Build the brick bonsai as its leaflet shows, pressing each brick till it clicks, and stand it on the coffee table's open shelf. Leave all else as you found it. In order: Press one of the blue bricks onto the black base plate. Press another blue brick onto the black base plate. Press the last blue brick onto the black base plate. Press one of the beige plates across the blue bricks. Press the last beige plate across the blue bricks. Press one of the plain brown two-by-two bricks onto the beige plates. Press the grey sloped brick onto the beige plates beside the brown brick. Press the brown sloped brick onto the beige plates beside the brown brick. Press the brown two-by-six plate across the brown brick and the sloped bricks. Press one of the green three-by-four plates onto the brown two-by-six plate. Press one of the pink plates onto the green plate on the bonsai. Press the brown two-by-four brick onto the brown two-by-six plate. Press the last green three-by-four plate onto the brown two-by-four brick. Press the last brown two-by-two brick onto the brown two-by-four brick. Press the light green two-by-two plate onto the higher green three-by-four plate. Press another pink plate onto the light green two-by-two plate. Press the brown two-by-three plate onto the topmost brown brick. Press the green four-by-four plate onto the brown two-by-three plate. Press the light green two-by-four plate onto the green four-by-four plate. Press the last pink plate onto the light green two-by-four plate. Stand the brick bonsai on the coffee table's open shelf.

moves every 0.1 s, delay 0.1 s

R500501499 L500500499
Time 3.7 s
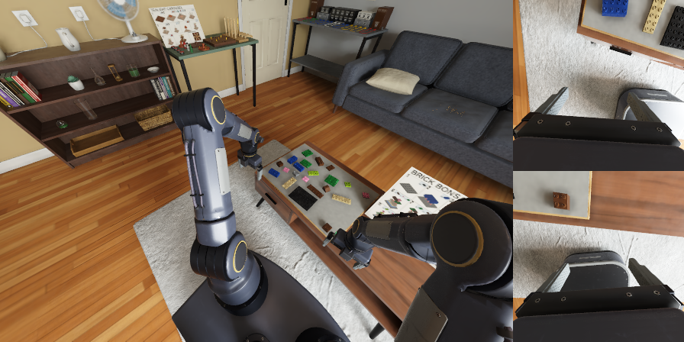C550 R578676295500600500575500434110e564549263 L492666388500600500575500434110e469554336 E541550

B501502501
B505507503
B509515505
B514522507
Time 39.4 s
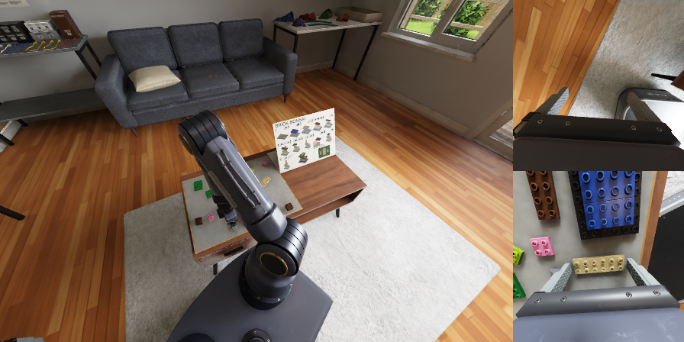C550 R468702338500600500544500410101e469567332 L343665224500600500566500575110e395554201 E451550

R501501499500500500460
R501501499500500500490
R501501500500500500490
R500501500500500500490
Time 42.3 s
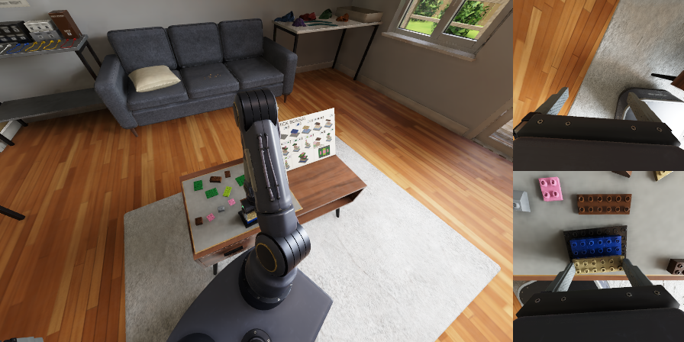C550 R499693343500600500588500547088e500559342 L343665224500600500566500575110e394554201 E451550

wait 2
R500501500
R499501500
R499502500
R500503500
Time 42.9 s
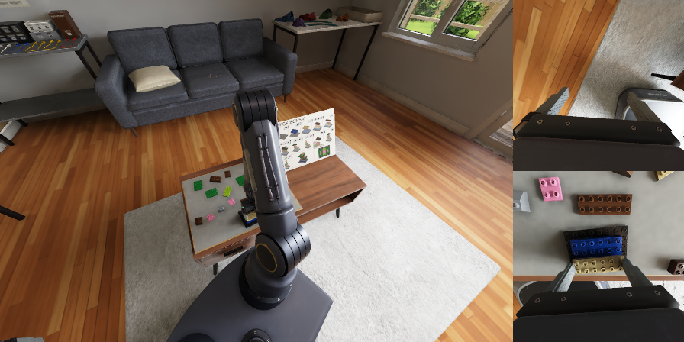C550 R498694343500600500588500547088e499559342 L343665224500600500566500575110e394554201 E451550

R501504500
R501505500
R500507500
R500510500
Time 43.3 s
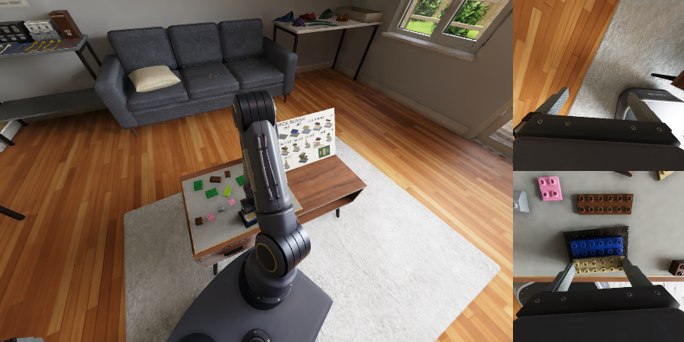C550 R498695343500600500588500547088e499560343 L343665224500600500566500575110e394554201 E451550

R500514500
R500517500
R500516500
R501502500 L501500500
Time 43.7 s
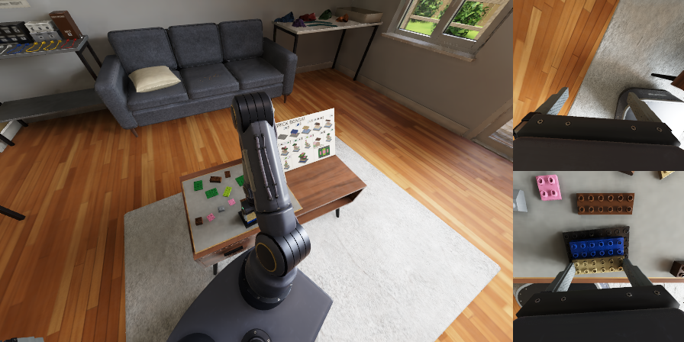C550 R498696343500600500588500547088e498561344 L343665224500600500566500575110e394554201 E451550

hold
hold
hold
hold
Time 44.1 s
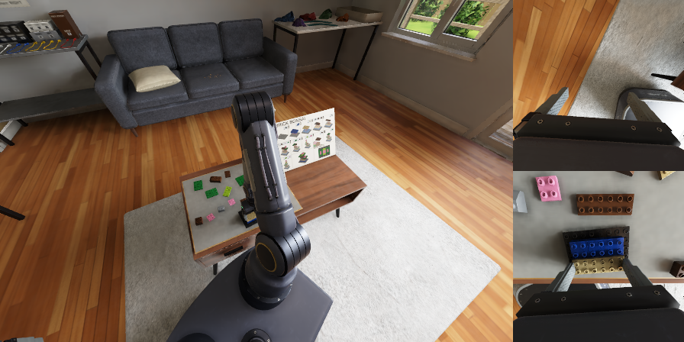C550 R498696343500600500588500547088e498561344 L343665224500600500566500575110e394554201 E451550

hold
R501501499500500500510
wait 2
R500501500
R500502500
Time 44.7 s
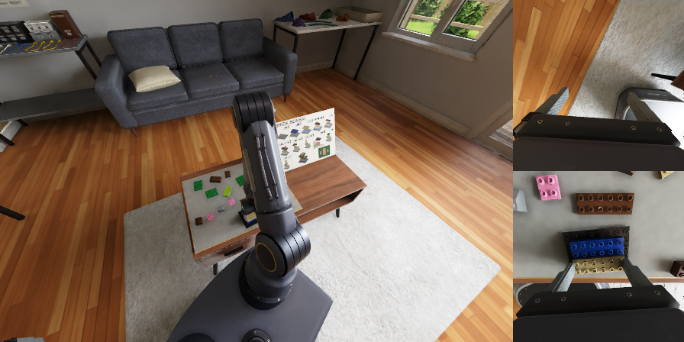C550 R498696343500600500588500547095e498561344 L343665224500600500566500575110e394554201 E451550

hold
R501499501
R502490505500499500500
R504482513500498500504
